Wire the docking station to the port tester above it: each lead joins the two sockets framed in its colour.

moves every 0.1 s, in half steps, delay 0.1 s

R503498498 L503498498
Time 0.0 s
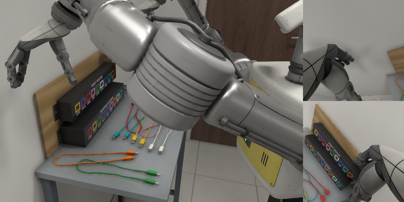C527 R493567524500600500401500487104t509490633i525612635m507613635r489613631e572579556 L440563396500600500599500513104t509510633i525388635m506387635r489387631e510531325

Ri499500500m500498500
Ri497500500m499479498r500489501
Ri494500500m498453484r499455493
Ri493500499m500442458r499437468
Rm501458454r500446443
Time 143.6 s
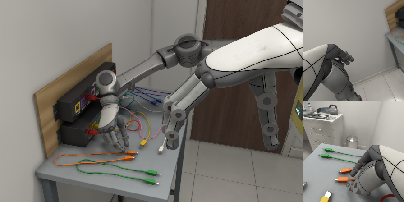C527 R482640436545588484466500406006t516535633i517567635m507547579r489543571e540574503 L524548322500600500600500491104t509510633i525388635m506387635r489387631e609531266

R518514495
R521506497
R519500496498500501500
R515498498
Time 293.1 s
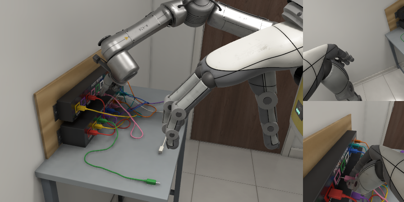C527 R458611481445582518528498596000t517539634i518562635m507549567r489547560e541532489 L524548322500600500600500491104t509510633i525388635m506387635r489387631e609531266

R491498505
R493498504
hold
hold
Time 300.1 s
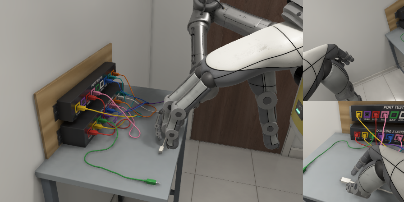C527 R517636444484582445404500529011t515532634i516570635m507547580r489543571e557537527 L524548322500600500600500491104t509510633i525388635m506387635r489387631e609531266

hold
R499502498500498500500
R494508497
R491516492
R490522490498498501500
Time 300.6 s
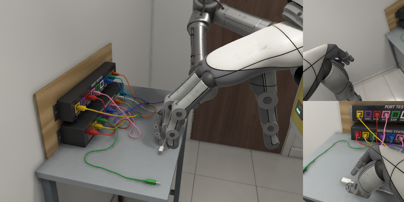C527 R516637444484582445404500528011t515532634i516570635m507547580r489543571e556538527 L524548322500600500600500491104t509510633i525388635m506387635r489387631e609531266

R492522491
R496520493
R500516496
R501510497
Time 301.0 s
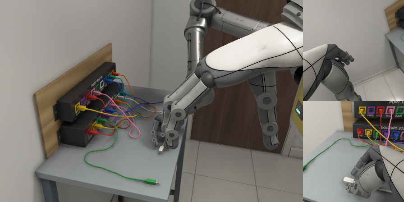C527 R514642442485582444404500527011t515532634i516570635m507547580r489543571e553542525 L524548322500600500600500491104t509510633i525388635m506387635r489387631e609531266

hold
hold
hold
Rt500503500i500496500
hold
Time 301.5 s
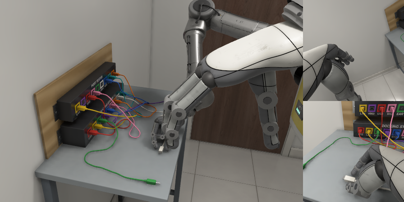C527 R514643441484581444404500527011t515532634i516570635m507547580r489543571e553544525 L524548322500600500600500491104t509510633i525388635m506387635r489387631e609531266

Ri500496500
Rt500503500i500496500
Ri500496500
Rt500503500i500496500
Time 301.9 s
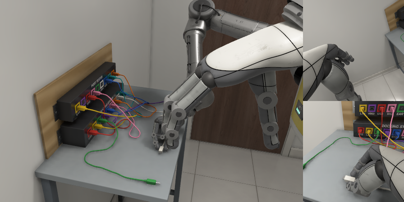C527 R514643441484581444404500527005t516535634i517565635m507547580r489543571e553544525 L524548322500600500600500491104t509510633i525388635m506387635r489387631e609531266

Rt500503500i500495500
Rt500499500i500499500
Rt501509497i502489496m500500499r500500499
Rt502520492i504480491m500500496r500500497
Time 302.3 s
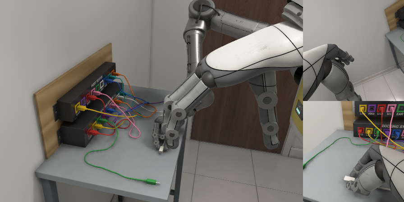C527 R514643441484581444404500527003t516536634i517563636m507547580r489543571e553544525 L524548322500600500600500491104t509510633i525388635m506387635r489387631e609531266

Rt503527489i505475488
Rt503526489m500500497r500500497
R504494502t503526489m500500497r500500497
R504486507t503526490m500500497r500500497
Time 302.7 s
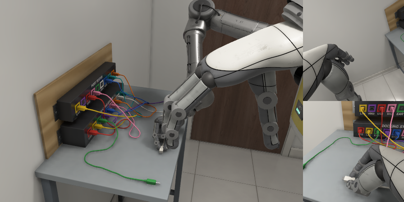C527 R514643441484581444404500527000t517538633i517561635m507548576r489544567e553544525 L524548322500600500600500491104t509510633i525388635m506387635r489387631e609531266

R504474511t503526490m500500497r500500497e510474501
R507468517t503526490m500500497r500501497
R507468517t503526489m500500497r500501497
R506474515t503526489m500500497r500501497e519486521
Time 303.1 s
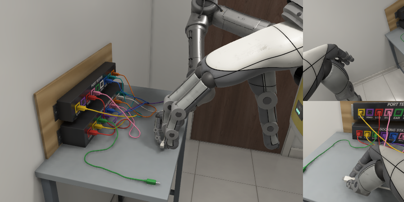C527 R515638443484581444404500527000t517538634i517561635m507548572r489544563e555540526 L524548322500600500600500491104t509510633i525388635m506387635r489387631e609531266

R503486510t503526489m500500497r500501498e511496512
Rt503526489m500501497e504502507
Rt503526489r500502499
R503498501t503526489
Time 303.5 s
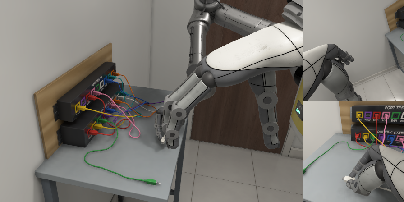C527 R515636445484581444404500527000t517538633i517561635m507549568r489545561e558538529 L524548322500600500600500491104t509510633i525388635m506387635r489387631e609531266

Rt503526489
Rt503525489
R499494505500504500500t503525489
R494488510500508500500t503525489
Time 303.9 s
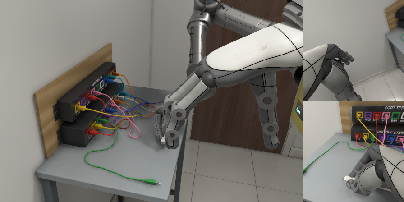C527 R515636445484581444404500527001t517538633i517561635m507549568r489547560e558538529 L524548322500600500600500491104t509510633i525388635m506387635r489387631e609531266

R488480519501516502500t503525490
R484472528501524502500t503525490
R477462536500530500500t503525490
R471456542500536500500t503525490
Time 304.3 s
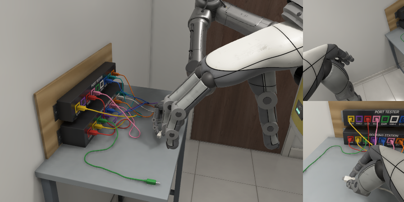C527 R512632449477582447408500540001t517538633i517561635m507549568r489547560e559536529 L524548322500600500600500491104t509510633i525388635m506387635r489387631e609531266

R466456545501540502500t503525490e506470490
R466460545501540502500t503526490
R464462546502538499500t503526490
R465464548502538499500t503526489
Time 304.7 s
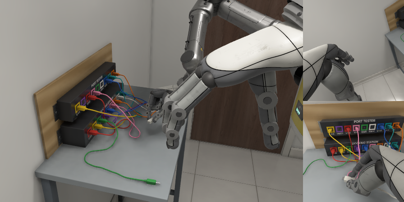C527 R504623458463582456422499563001t517538633i517561635m507549568r489547560e561530529 L524548322500600500600500491104t509510633i525388635m506387635r489387631e609531266

R463464549501540502500t503526489
R463466549501540502500t503526489
R461468548501540502500t503525489
R461468548503540501500t503525489
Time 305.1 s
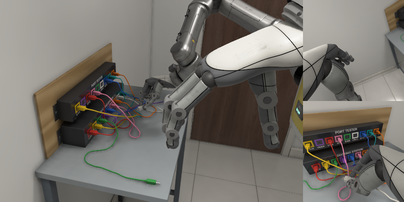C527 R496616469452582468443499582001t517538633i517561635m507549568r489547560e562527528 L524548322500600500600500491104t509510633i525388635m506387635r489387631e609531266

R462470550503540501500t503525489e489488481
R462472550500540500500t503525490
R460472551500540500500t503525490
R459474549503538501500t503525490
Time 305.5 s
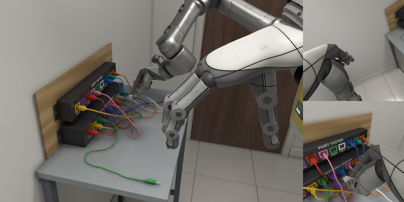C527 R487610479445582483469499595001t517538633i517561635m507549568r489547560e560524525 L524548322500600500600500491104t509510633i525388635m506387635r489387631e609531266

R457478550503538501500t503525490
R458482552501538502500t503525489
R458486552501538502500t503526489
R457492550501538502500t503526490
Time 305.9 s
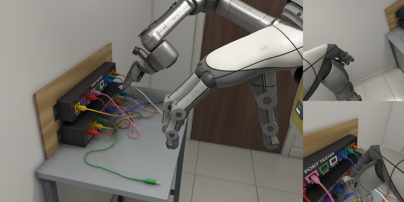C527 R478606490443582499495498600001t517538633i517561635m507549568r489547560e557525521 L524548322500600500600500491104t509510633i525388635m506387635r489387631e609531266

R458502543502538499500t503525490
R461512536502536499500t503525490
R465520527501528502500t503526489
R469520518501520502500t503526489
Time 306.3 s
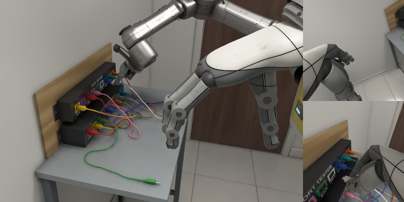C527 R469607499445582515521497598001t517538633i517561635m507549568r489547560e551530515 L524548322500600500600500491104t509510633i525388635m506387635r489387631e609531266

R475516512t503526489
R479506507501504502500t503525489
R485502506t503525489
R490500503t503525489
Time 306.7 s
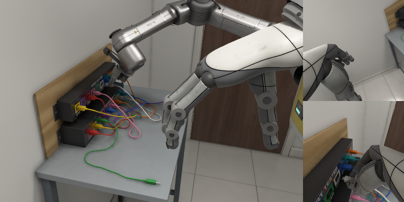C527 R463610501446582519528496596000t517538633i517561635m507549568r489547560e547535511 L524548322500600500600500491104t509510633i525388635m506387635r489387631e609531266

Rt503525490
Rt503525490
Rt503525490
Rt503525490
R502498503t503526490
R499500505497500499500t503526490
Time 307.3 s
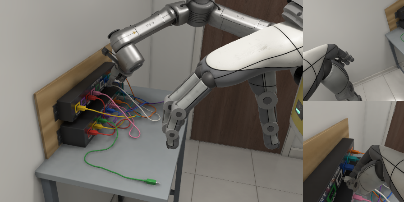C527 R462611501446582519528496596001t517538633i517561635m507549568r489547560e546536510 L524548322500600500600500491104t509510633i525388635m506387635r489387631e609531266

R497500506t503526489
R492500507t503526489
R491498505t503526489
R493498504494500501500t503525489
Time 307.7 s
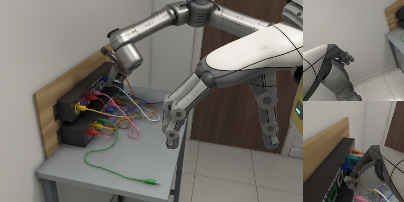C527 R461611502446582518528497596000t517538633i517561635m507549568r489547560e546537510 L524548322500600500600500491104t509510633i525388635m506387635r489387631e609531266

R496498505490500503500t503525489
R496498505500500500500t503525489i505475488
R496500500512498498500t503525490
R496500500512500498500t503525490
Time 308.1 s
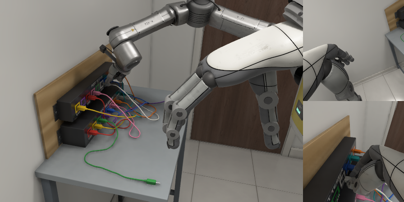C527 R460610503446582516528500596000t517538633i517561635m507549568r489547560e546537511 L524548322500600500600500491104t509510633i525388635m506387635r489387631e609531266

R497500502506500499500t503525490
Rt503525490
R498502504t503525490
Rt504530487i506471485
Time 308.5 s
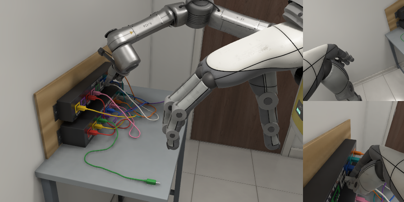C527 R459610502447582521528494596000t517538633i517561635m507549568r489547560e545537508 L524548322500600500600500491104t509510633i525388635m506387635r489387631e609531266

Rt505537481i508465479
R498500504498500501500t505538480i508464478
R497502506490500503500t505539480i508462478
R495502507486500503500t505538480
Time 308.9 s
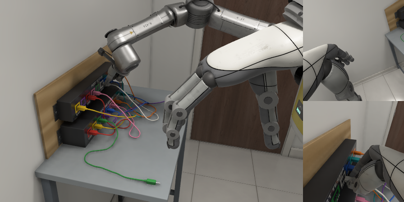C527 R459610502447582520528494596000t517539633i517561635m507549568r489547560e545538508 L524548322500600500600500491104t509510633i525388635m506387635r489387631e609531266

R494500506498500501500t505538480
R492502502512500498500t505538480
R494504501509500499500t505538480
R495504503499500503500t505538480
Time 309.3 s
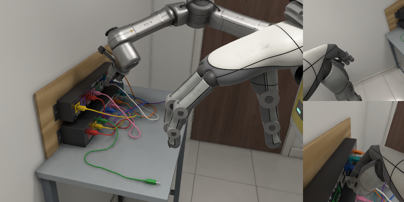C527 R459610502447583519528496596000t517539633i517561635m507549568r489547560e545538508 L524548322500600500600500491104t509510633i525388635m506387635r489387631e609531266

R492504507495500503500t505537481i509461477
R490504506t505537481
R490506506t505537481
R490508506t505537481
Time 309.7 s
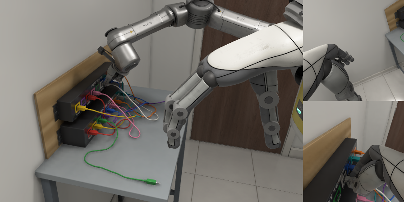C527 R458610502446582518528497596000t517539633i517562635m507549568r489547560e545538509 L524548322500600500600500491104t509510633i525388635m506387635r489387631e609531266

R492504507t505537481
R491502508t505537481
R487502510t505537481
R486502508t505538480
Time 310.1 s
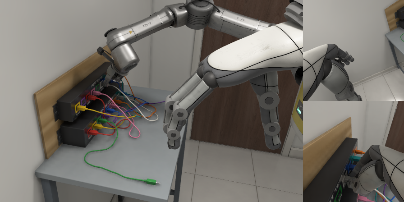C527 R458611502446582518528497596000t517539633i517561635m507549568r489547560e545539508 L524548322500600500600500491104t509510633i525388635m506387635r489387631e609531266

R486502508t505538480
R486502508t505538480
Rt505538480
Rt505538480
R488502507t505538480
R500500504498500501500t505538480
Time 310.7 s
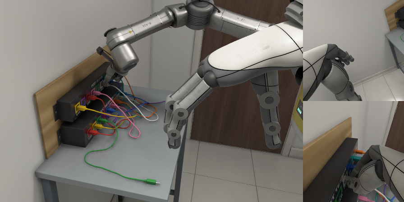C527 R458611503447583518528497596000t517539633i517562635m507549568r489547560e545539508 L524548322500600500600500491104t509510633i525388635m506387635r489387631e608531266

R512500500t505538480
R512500500t505538480
Rt505538480
Rt505538480
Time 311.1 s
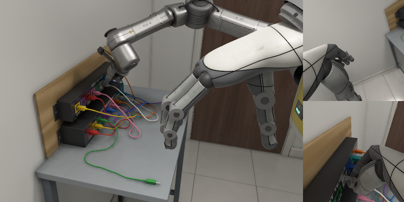C527 R458611502446582518528498596000t517540633i517562635m507549568r489547560e546538509 L523548322500600500600500491104t509510633i525388635m506387635r489387631e609531266

Rt505538480
Rt503529487i506469485
R503498501t501510496i502489496
R501498502t500499500i500501500
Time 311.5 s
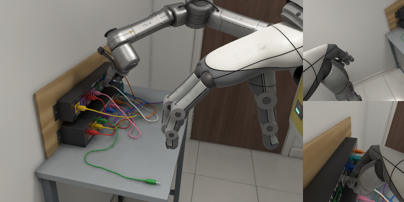C527 R458611502446582518528498596000t517539633i517562635m507549568r489547560e546538509 L524548322500600500600500491104t509510633i525388635m506387635r489387631e609531266

R507494500
R515488498i500501500
R522478499500502500500t500500499
R527472498500504500500t500498500i500501500
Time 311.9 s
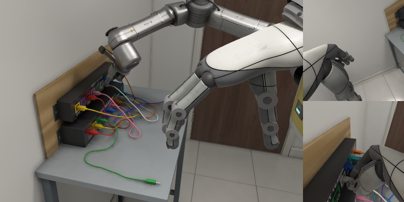C527 R460610502446582518528498596003t516538633i517564636m507549568r489547560e546537510 L524548322500600500600500491104t509510633i525388635m506387635r489387631e609531266

R532474503500510500500t499494501i499506500m500499503r500499503
R537480509500518500500t499491501i499509500m500499505r500497506
R545488518499528498500m499499508r500497507
R548494523499534498500m499500505r500498507
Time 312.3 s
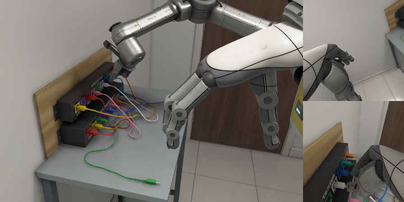C527 R467605503448582523537498593012t515531634i517570635m507548571r489545564e548533511 L524548322500600500600500491104t509510633i525388635m506387635r489387631e609531266

R550500527500538500500m499501504e498502497
R551504528500538500500m500500502r500500503
R551506528500540500500m500500502r500500502
R551508528500540500500m500500502e497508499
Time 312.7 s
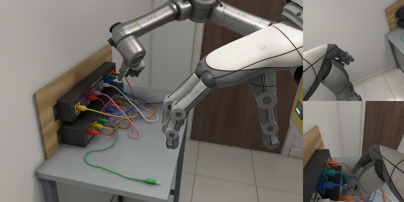C527 R477605508455582535559498580016t515528634i516573636m507548576r489543570e549533512 L524548322500600500600500491104t509510633i525388635m506387635r489387631e609531266

R549510529500540500500m500500502e497502495
R549512529499540498500m500500502e499498494
R549512529499540498500m500500502e498502497
R549512529500540500500m500500502e500508504
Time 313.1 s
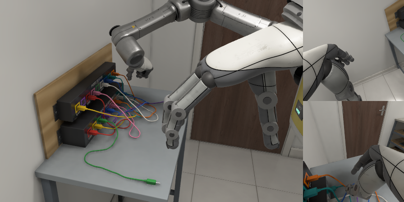C527 R487608514467583546580498561016t515528634i516573636m507547579r489543571e549533513 L524548322500600500600500491104t509510633i525388635m506387635r489387631e609531266

R549514529500540500500e500516512
R549516529499538498500e501516513
R547516530500538500500e501510511
R547516530500540500500e503514514
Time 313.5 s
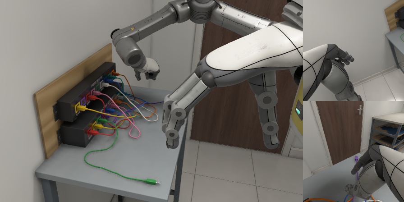C527 R497611520481583553593498536016t515528634i516573636m507547580r489543571e550534515 L524548322500600500600500491104t509510633i525388635m506387635r489387631e609531266

R546516529500540500500e504520519
R546518529498538501500
R546518531498538501500
R546518531500538500500
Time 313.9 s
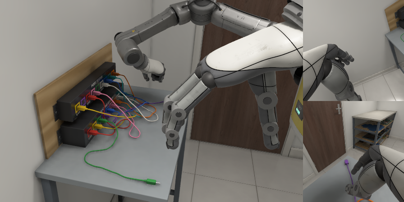C527 R507614526495582556600499509016t515528634i516573636m507547580r489543571e552537520 L524548322500600500600500491104t509510633i525388635m506387635r489387631e609531266

R547520530500540500500
R547520530500540500500
R546522531500538500500
R546522531500538500500
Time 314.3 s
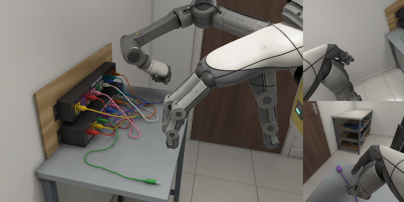C527 R517619532511582556598499481016t515528634i516573636m507547580r489543571e555541528 L524548322500600500600500491104t509510633i525388635m506387635r489387631e609531266

R545522530500538500500
R545522530500538500500
R545524530498538501500
R545528530498538501500
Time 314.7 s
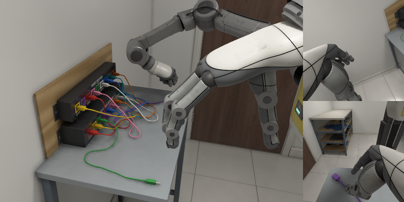C527 R526623538526582551589499455016t515528634i516573636m507547580r489543571e561545535 L524548322500600500600500491104t509510633i525388635m506387635r489387631e609531266

R543528531500538500500
R540528530500538500500
R535530529500534500500
R528530528500528500500
